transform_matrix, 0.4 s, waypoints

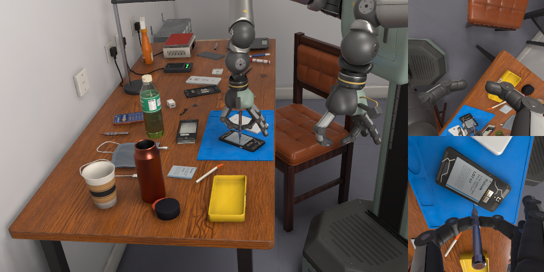R 516 -131 72, 1 2 -100, -86 50 0, 5, tips 0 -13 129, 23 81 144, 0 10 131, -23 81 144. L 473 287 217, 18 1 -98, 98 -2 18, 26, tips 0 23 129, 23 -102 129, 0 -21 131, -23 -102 129. Base. Camera 1066 996 770, -30 -81 -49, -92 39 -8
right matrix: -0.505 -0.863 0.010 0.516 -0.863 0.505 0.016 -0.131 -0.019 -0.001 -1.000 0.072; gripper: 0.005; thumb: 0.000 -0.013 0.129; index: 0.023 0.081 0.144; middle: 0.000 0.010 0.131; ring: -0.023 0.081 0.144
left matrix: 0.017 0.983 0.184 0.473 1.000 -0.019 0.008 0.287 0.011 0.184 -0.983 0.217; gripper: 0.026; thumb: 0.000 0.023 0.129; index: 0.023 -0.102 0.129; middle: 0.000 -0.021 0.131; ring: -0.023 -0.102 0.129
base: 0.000 0.000 0.000

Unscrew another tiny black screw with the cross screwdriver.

right matrix: -0.984 -0.178 0.019 0.513 -0.178 0.984 0.003 -0.086 -0.019 0.000 -1.000 0.072; gripper: 0.000; thumb: 0.000 0.008 0.113; index: 0.023 0.082 0.144; middle: 0.000 -0.023 0.099; ring: -0.023 0.082 0.144
left matrix: 0.016 0.984 0.180 0.473 1.000 -0.016 -0.003 0.287 0.000 0.180 -0.984 0.217; gripper: 0.027; thumb: 0.000 0.024 0.129
